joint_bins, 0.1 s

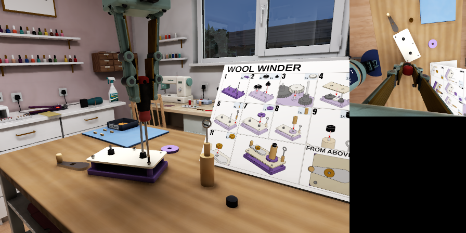R joints -2 22 125 0 33 -65, 607 16 220, 0 0 -100, 92 -40 0, 31. Torso joints 160. Base. Camera 208 -296 270, 84 49 -22, 50 -87 -4

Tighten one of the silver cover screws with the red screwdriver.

128 129 127 127 130 161 0 128 128 128 128
